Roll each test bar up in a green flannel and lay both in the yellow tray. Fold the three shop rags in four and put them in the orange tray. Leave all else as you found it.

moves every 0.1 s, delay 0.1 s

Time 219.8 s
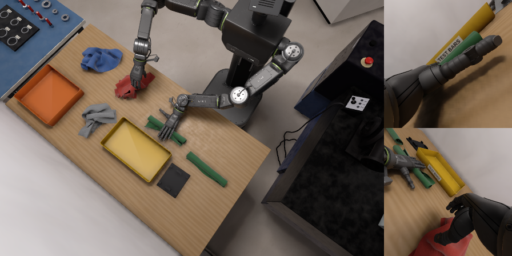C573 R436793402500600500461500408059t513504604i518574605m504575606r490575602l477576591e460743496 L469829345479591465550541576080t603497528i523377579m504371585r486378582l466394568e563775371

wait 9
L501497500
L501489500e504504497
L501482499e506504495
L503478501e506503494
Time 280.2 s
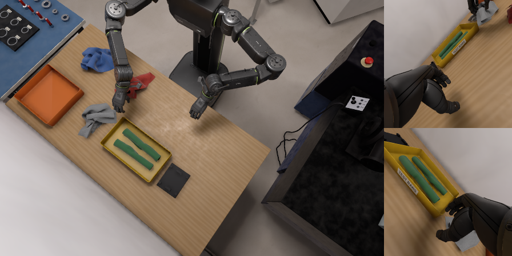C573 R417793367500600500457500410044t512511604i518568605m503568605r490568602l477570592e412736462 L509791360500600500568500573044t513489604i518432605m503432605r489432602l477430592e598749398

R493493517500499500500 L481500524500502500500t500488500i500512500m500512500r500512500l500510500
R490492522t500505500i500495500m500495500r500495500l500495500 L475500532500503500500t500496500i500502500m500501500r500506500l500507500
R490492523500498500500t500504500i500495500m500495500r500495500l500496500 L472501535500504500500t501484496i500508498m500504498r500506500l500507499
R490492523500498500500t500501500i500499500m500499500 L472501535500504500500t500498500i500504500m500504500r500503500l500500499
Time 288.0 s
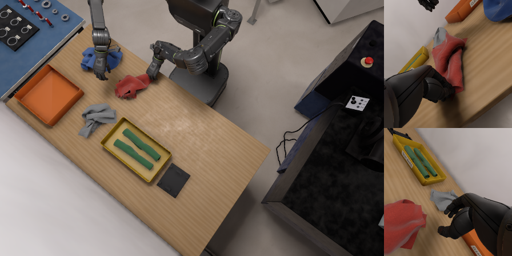C573 R392784407500600500469500405028t513519605i518559605m503560605r490560602l477562592e390731504 L445818424497600496563505577000t512457602i518460605m503461605r489462603l477460591e508736398

L509480490501503499500
L513481485503506498500
L516483481503508498500
L516485481503508498500e531484488
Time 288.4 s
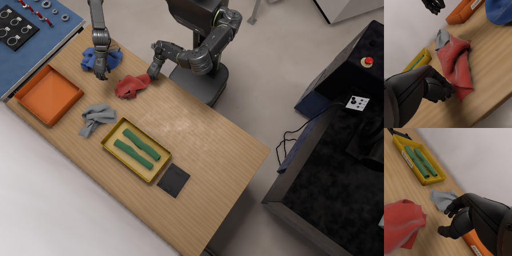C573 R392783407500600500469500405028t513519605i518559605m503560605r490560602l477562592e390731504 L449811419499600498567502574000t512456602i518460605m503461605r489462603l477460591e516731394

L511490487t501507502i499498501m500497500r500497500l500499501
L506495494501503499500t500507502i500498501r500496500l500496500
L502498499t499507501i501498500
Lt500500499i501503499m500499500
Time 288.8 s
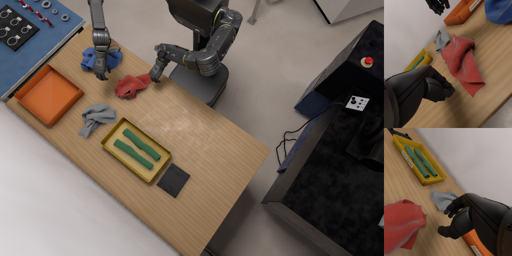C573 R392783407500600500469500405028t513519605i518559605m503560605r490560602l477562592e390731504 L452809416500600500571500570000t512460603i518457606m503460605r489459602l477458592e521728393

Lt499502500i501501500
Lt499502500
hold
Lt499501500m499499501
Lt499501500
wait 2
L500502502500498500500t499503500i500499501m500497501r500498500l499499501
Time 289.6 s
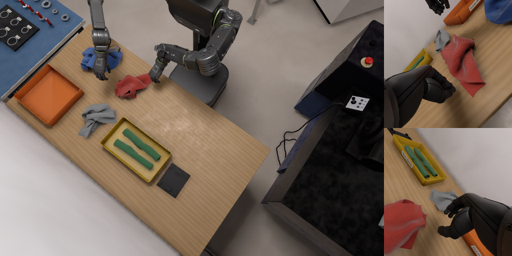C573 R392783407500600500469500405028t513519605i518559605m503560605r490560602l477562592e390731504 L451809416500600500571500570000t512460602i520458606m502460605r489458603l477456591e522728393

L499504504500497501500t498511501i501493502m499490502r500493500l498493501
L498506505499496501500t498519501i501484502m499483502r500486501l499487501
L497506506499496501500t498520501i501483502m499486501r500485500l500487500
L497506506499495501500t500513500i500491499m501489499r500490499
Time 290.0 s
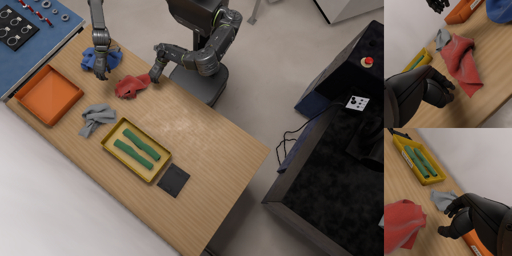C573 R392783407500600500469500405028t513519605i518559605m503560605r490560602l477562592e390731504 L451810417499600499569501573011t510473603i521449608m502448607r489448603l476447593e520729393

L497505506499496501500t501506500i499493499m501495499l501495499
L497506506499496501500i499495498
L498506506499496501500t501500501i499497499
L499504504499497501500t501499501i499500499l500499500
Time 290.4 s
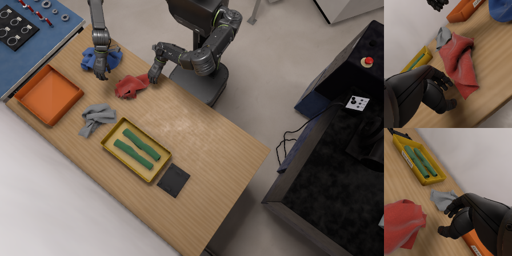C573 R392783407500600500469500405028t513519605i518559605m503560605r490560602l477562592e390731504 L449813419499600498564502577028t511482603i520440607m502441606r489441602l477440592e515732395

L500501502t501499501m501500500
hold
Lt502499500i499500499m501500499
Lt501499500
hold
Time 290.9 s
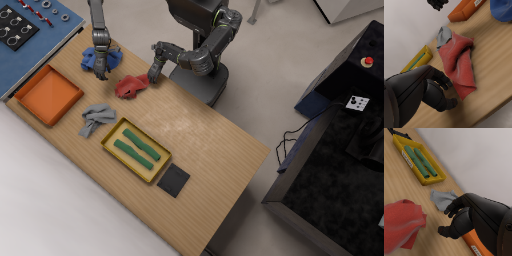C573 R392783407500600500469500405028t513519605i518559605m503560605r490560602l477562592e390731504 L449813420498600497563503578026t512480604i518441605m504441605r489441602l477439592e514733395

L500503501501500501500
L498510501502500502500
L496512502502500503500
L493509503
L491504504
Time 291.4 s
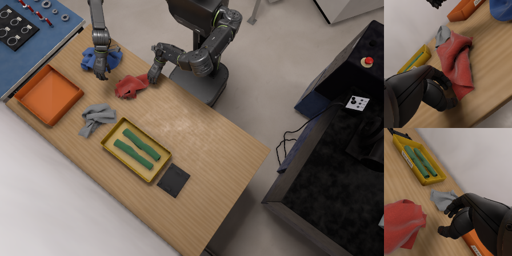C573 R392784407500600500469500405028t513519605i518559605m503560605r490560602l477562592e390731504 L447816420496600499563503578026t512480604i518441605m504441605r489441602l477439592e513736395

L490501505
L492501504e492500505
L495504502
L499505501
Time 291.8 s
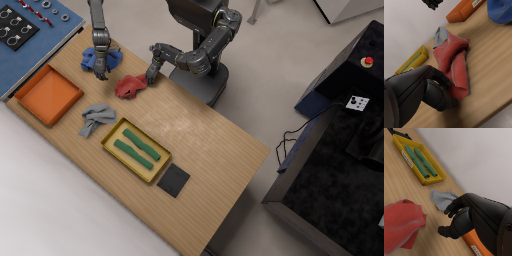C573 R392784407500600500469500405028t513519605i518559605m503560605r490560602l477562592e390731504 L444817421496600499563503578026t512480604i518441605m504441605r489441602l477439592e511737396

Lt500498500i500501500r500504500l500504500
Lt501493499i500503500m500501500l500505500
Lt502489498i499505499m500503499r500504500
Li499505499
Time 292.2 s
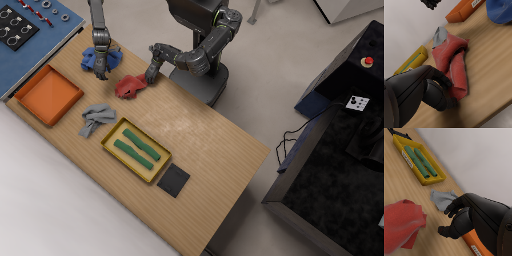C573 R392783407500600500469500405028t513519605i518559605m503560605r490560602l477562592e390731504 L444818422495600500563503578022t512477603i518443605m504441605r489445602l477443592e510737397

Lt501495499r500502500l500502500
Lt500501500i500501500m500501500r500502500
Lt500503501i500499500l500502500
Lt500495499i500503499m500503500
Lt502482493i500510497m500506499r500501500
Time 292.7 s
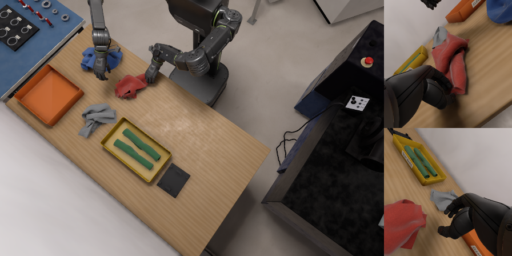C573 R392783407500600500469500405028t513519605i518559605m503560605r490560602l477562592e390731504 L443818421495600499563504578014t513471602i517446604m504443604r489447602l477446592e510737397

Lt504471485i500517494m500510497
L501501500t503475486i500515495m500509497r500502500l500502500
Li499515495m500507498r500503500l500503500
Lt503479488i499516494m500506499r500504500l500504500
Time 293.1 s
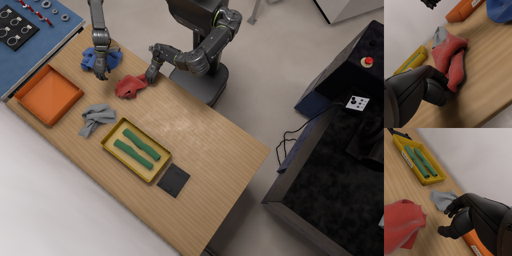C573 R392783407500600500469500405028t513519605i518559605m503560605r490560602l477562592e390731504 L443819421495600499563504578000t515460599i518450603m503451602r489449602l477447592e510737397

Lt503479487i499517493m500506498
Lt503477486i499518493m501507498r500503500l500503500
Lr500503500l500503500
Lt503478486i497519492m500504499
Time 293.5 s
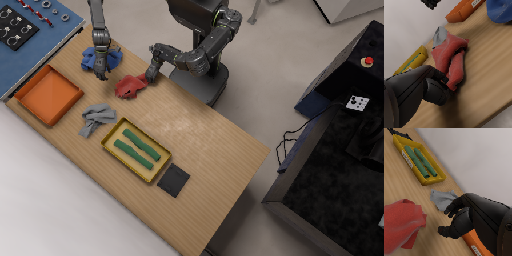C573 R392783407500600500469500405028t513519605i518559605m503560605r490560602l477562592e390731504 L443818421495600499563504578000t515459600i520450604m504456602r489452602l477451592e510737397

Lt503478486i497520492m500503500r500503500l500502500
Lt504478486i497521491l500502500
L502502500
Lt504477485i498522491m500503499r500501500l500502500
Lt504477485r500501500
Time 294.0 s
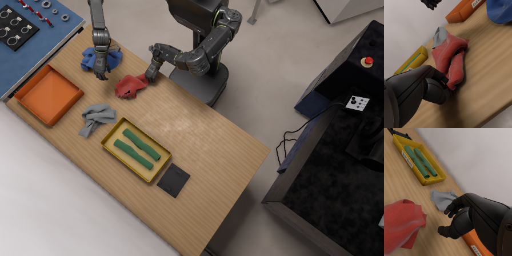C573 R392783407500600500469500405028t513519605i518559605m503560605r490560602l477562592e390731504 L443818421495600499563504578000t514458600i519450605m504459602r489456602l477454592e510737397

hold
Lt504476485i496523490m500503499r500502500l500501500
Lt504476484l500501500
Lt504475484
Lt504475483i496524489m501503498r500501500l500502500
L501502500r500501500
L502497499
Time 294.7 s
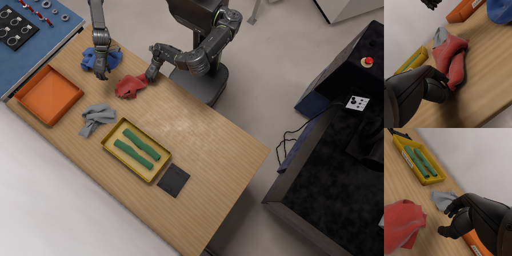C573 R392783407500600500469500405028t513519605i518559605m503560605r490560602l477562592e390731504 L444818421495600499563504578000t514458601i520450606m504461602r489459602l477457592e510737397

L503491499t504474483
L506486497500502498500
L509485496500504497500t504475483
L510486494500505497500m499504498
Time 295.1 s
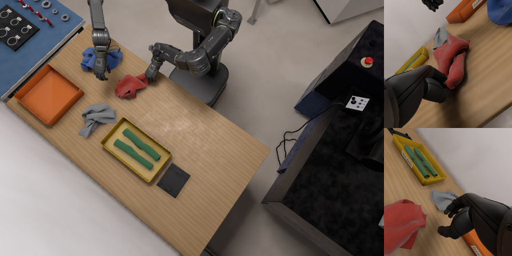C573 R392784407500600500469500405028t513519605i518559605m503560605r490560602l477562592e390731504 L444816421496600499563503577000t514457601i520450606m505461602r489459602l477458592e511735396

L510488493501505497500i496525488
L508491495501504497500r500501500
hold
L502498500t505476483l500501500
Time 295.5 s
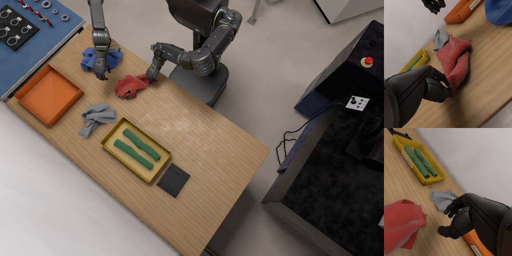C573 R392783407500600500469500405028t513519605i518559605m503560605r490560602l477562592e390731504 L447812419499600500568500573000t513456600i519450606m503461601r489460602l477458592e516732395

Li497526488
hold
hold
L507496493500501500500t505475483
L513492487500502500500e518491493
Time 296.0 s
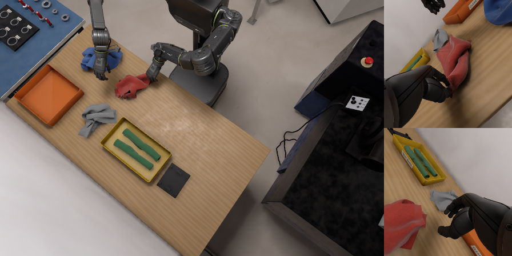C573 R392783407500600500469500405028t513519605i518559605m503560605r490560602l477562592e390731504 L447811419500600500568499573000t512456600i519450607m503461601r489460602l477459592e516731394

L518489483500503500500e525488491
L519488482500503501500m501504499e528487491
L519488482500504500500r500501500
L519488482500504500500
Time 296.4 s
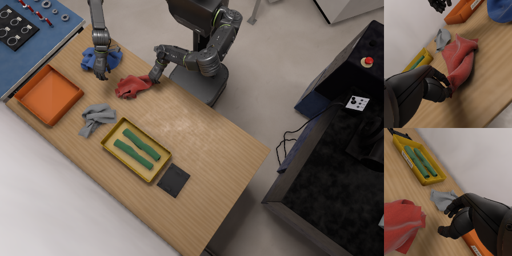C573 R392783407500600500469500405028t513519605i518559605m503560605r490560602l477562592e390731504 L453808413500600500571500570000t512456600i519450607m503461602r489460602l477459592e526727391

L519488482500504500500i497527488m501504498l500501500
L519488481499503500500i497527487
L519490480t505475482
L520492479500501500500m501504498
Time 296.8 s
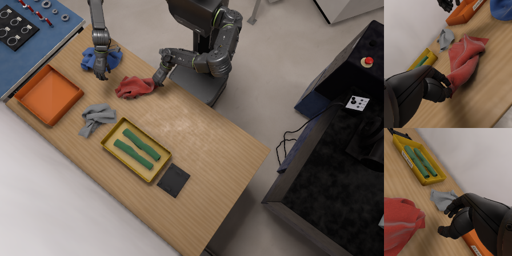C573 R392784407500600500469500405028t513519605i518559605m503560605r490560602l477562592e390731504 L458804407500600500574500567000t512456601i519450607m503462602r489461602l477460592e534725389

L521493479e530495497
L521494479
L521494479t505474482
L521494479
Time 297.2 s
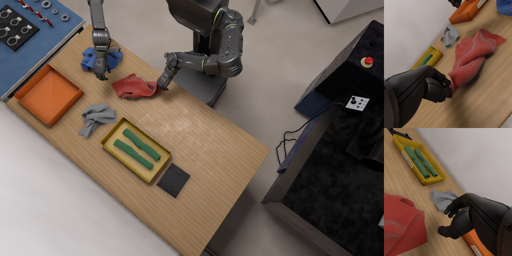C573 R392783407500600500469500405028t513519605i518559605m503560605r490560602l477562592e390731504 L466802399500600500575500567000t513456601i519450607m504463602r489461602l477460592e548723388

L521494479e531505498
L521494479e532509498
L521494479e531509499
L519494481
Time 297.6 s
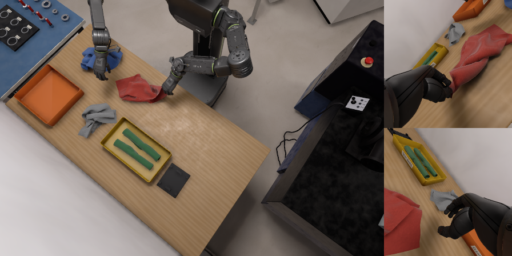C573 R392783407500600500469500405028t513519605i518559605m503560605r490560602l477562592e390731504 L472800392500600500575500567000t513456601i519450607m504463602r489461602l477460592e556724387

L514495487
hold
hold
hold
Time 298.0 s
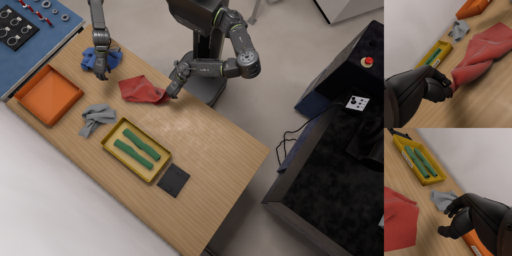C573 R393783407500600500469500405028t513519605i518559605m503560605r490560602l477562592e390731504 L477798387500600500575500567000t513456601i519450607m504463602r489461602l477460592e564726388

hold
hold
hold
R500497503498501497500t500499500i500502500m500502500r500502500l500501500 L496486501498502502500
R498494505496503494500t500493500i500508500m500507500r500508500l500507500 L490473502497505504500
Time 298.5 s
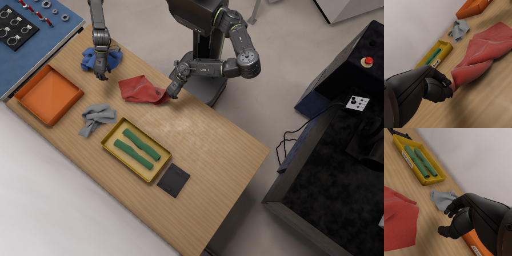C573 R392783407500600500469500405028t513519605i518559605m503560605r490560602l477562592e390731504 L477798387500600500575500567000t513456601i519450607m504463602r489461602l477460592e564726388

R498492506495503492500t500489500i500511500m500511500r500511500l500510500 L486463503496507505500
R497492507495504491500 L485460504496507506500e501483507
R497493506495503491500l500504500 L486460503496507506500
R497493506494503491500 L486460503496507506500
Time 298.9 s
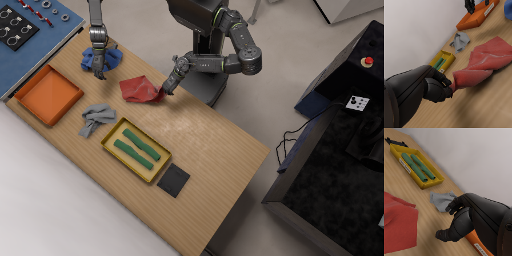C573 R392781408510599494465498406048t513509605i518570605m503570605r490570602l477572592e389732508 L472786387494600496579507561000t513456601i519450607m504463602r489461602l477460592e565721389

R498492506494503491500 L486460503496507506500
R499492506494504490500 L486460503495507506500
R501493505495503490500 L488460501496509507500
R504494504495503490500 L490460499496510508500e509492506
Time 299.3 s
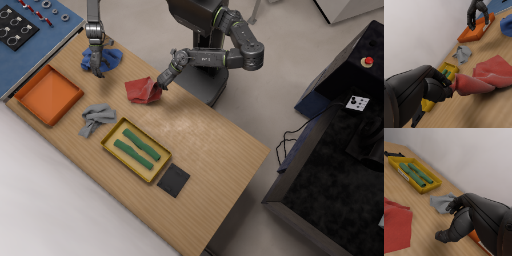C573 R391778410522596486460496408050t513508605i518570605m503571605r490571602l477572592e388735514 L466771388486599491584517552000t513456601i519450607m504463602r489461602l477460592e566716392

R507494503495503490500 L492460497497511509500e511493506
R508494503494503490500 L493460496497511509500
R508494504494503490500 L493460496497512508500
R508494503494502490500 L493460496497512508500
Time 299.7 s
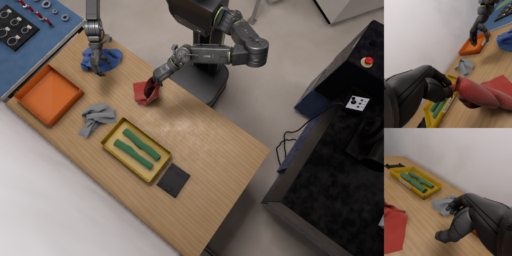C573 R393777411532593479457495410050t513508605i518570605m503571605r490571602l477572592e388736516 L463758387476597490587526541000t513456601i519450607m504463602r489461602l477460592e569714394

R507494503495502489500 L493459497497511509500
R508494503495502489500 L493460497497511509500
R508495503495503490500 L493460497497511509500
R508495503495503490500 L493460496497512508500e500501499
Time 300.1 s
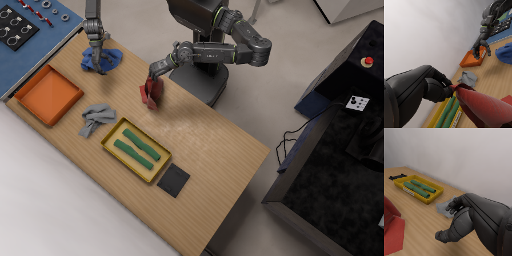C573 R396774411543586472453495412050t513508605i518570605m503571605r490571602l477572592e388739520 L460743385464593491589537526000t513456601i519450607m504463602r489461602l477460592e572714395

R510495502495502490500 L497461496497512508500
R512496500495502489500 L501463495498511507500
R515497499495502489500 L504465494499511507500
R516498498495502489500 L505466494500512507500
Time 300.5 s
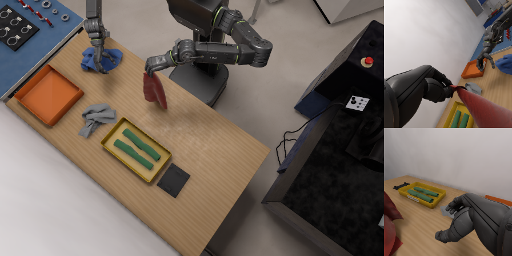C573 R400773411553578466450496413050t513508605i518570605m503571605r490571602l477572592e388740522 L459730383455589494588545512000t513456601i519450607m504463602r489461602l477460592e572716394

R516497498495502489500 L505466494500512507500
R515498498495502489500 L505466494500512506500
R515498498495502489500 L504466495500511506500
R515497499495502489500 L504466495500511506500e489504496
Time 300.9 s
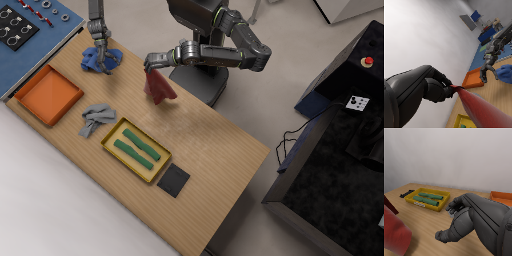C573 R406772410562568460447498415050t513508605i518570605m503571605r490571602l477572592e387742523 L460718381449586501586551500000t513456601i519450607m504463602r489461602l477460592e570719391

R515497499495502489500e500501500 L504466495500511506500e487502496
R514498499496502490500 L505468495500511506500e487501497
R510498499497501493500 L504477497500508505500
hold
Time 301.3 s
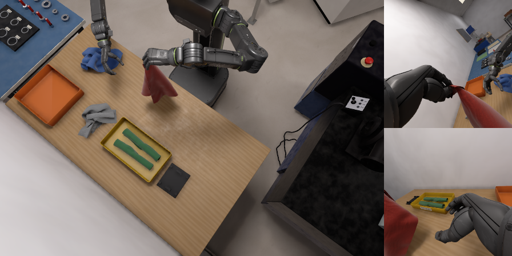C573 R410771409568559456445500416050t513508605i518570605m503571605r490571602l477572592e387742524 L461708380444583507582556490000t513456601i519450607m504463602r489461602l477460592e567720391

hold
R502499501
hold
hold
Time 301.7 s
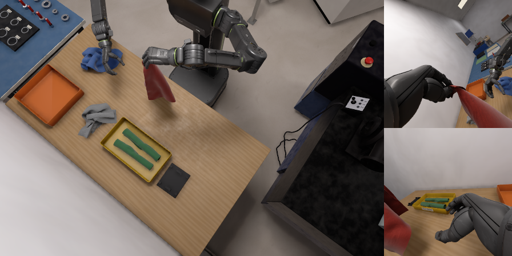C573 R411771409569557455445500416050t513508605i518570605m503571605r490571602l477572592e387743524 L461706379443582508581558488000t513456601i519450607m504463602r489461602l477460592e566720390

hold
hold
hold
hold
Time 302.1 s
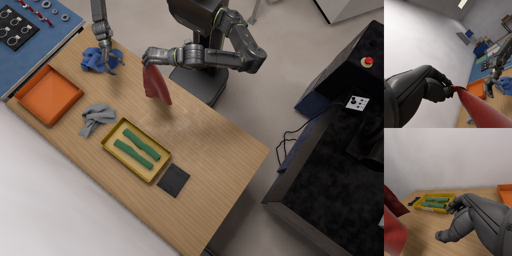C573 R411771409569557455445500416050t513508605i518570605m503571605r490571602l477572592e387743524 L461706379443582508581558489000t513456601i519450607m504463602r489461602l477460592e566720390

hold
hold
hold
hold
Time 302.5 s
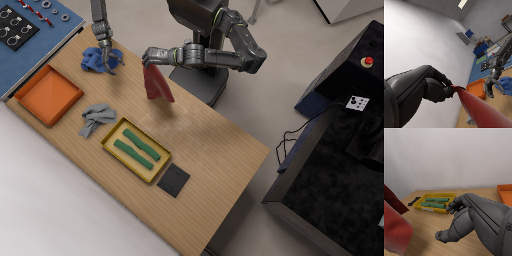C573 R411771409569557455446500416050t513508605i518570605m503571605r490571602l477572592e387743524 L461706379443582508581558489000t513456601i519450607m504463602r489461602l477460592e566720390

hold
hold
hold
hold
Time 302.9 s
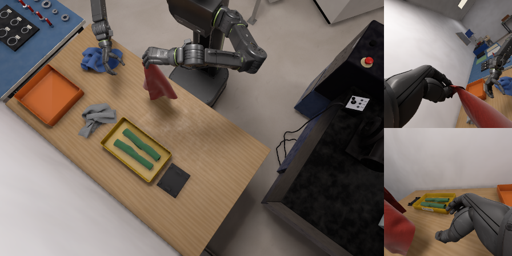C573 R411771409569557455446500416050t513508605i518570605m503571605r490571602l477572592e387743524 L461706379443582508581558489000t513456601i519450607m504463602r489461602l477460592e566720390

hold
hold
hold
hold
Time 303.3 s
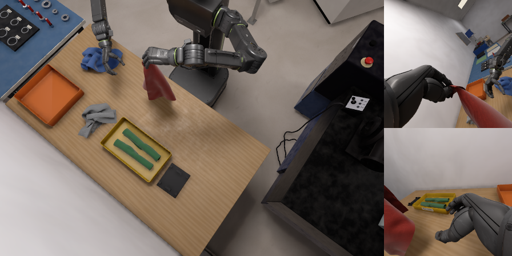C573 R411771409569557455446500416050t513508605i518570605m503571605r490571602l477572592e387743524 L461706379443582508581558489000t513456601i519450607m504463602r489461602l477460592e566720390

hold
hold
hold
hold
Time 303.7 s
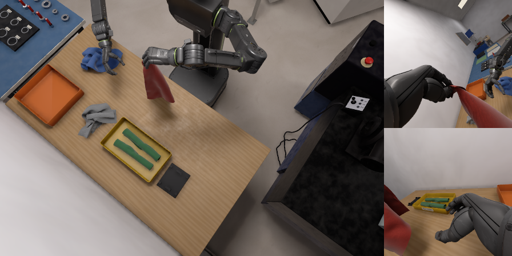C573 R411771409569557455446500416050t513508605i518570605m503571605r490571602l477572592e387743524 L461706379443582508581558489000t513456601i519450607m504463602r489461602l477460592e566720390

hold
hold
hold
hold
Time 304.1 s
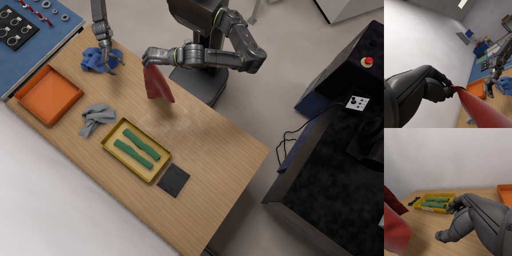C573 R411771409569557455446500416050t513508605i518570605m503571605r490571602l477572592e387743524 L461706379443582508581558489000t513456601i519450607m504463602r489461602l477460592e566720390

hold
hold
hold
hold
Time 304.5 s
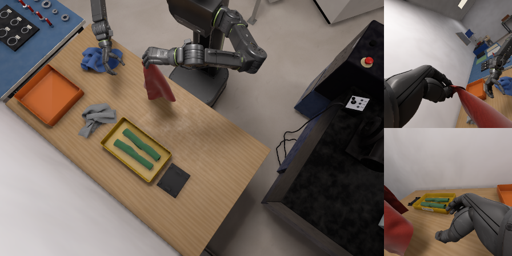C573 R411771409569557455446500416050t513508605i518570605m503571605r490571602l477572592e387743524 L461706379443582508581558489000t513456601i519450607m504463601r489461602l477460592e566720390

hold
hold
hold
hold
R505500484500493499500t500504500i500496500m500496500r500496500l500497500
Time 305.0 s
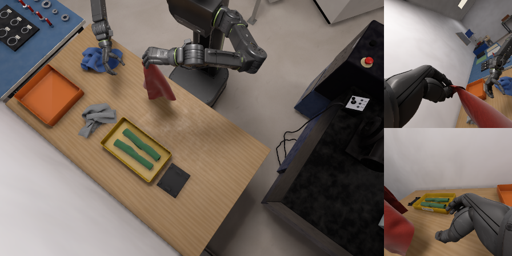C573 R411771409569557455446500416050t513508605i518570605m503571605r490571602l477572592e387743524 L461706379443582508581558489000t513456601i519450607m504463601r489461602l477460592e566720390

R509500467500486499500t500505500i500494500m500495500r500495500l500496500
R513500455499481498500t500505500r500495500l500496500
R515500451498480497500t500504499i500498500m500499500l500497500
R515499451498480497500t501515497i500493499m500497499
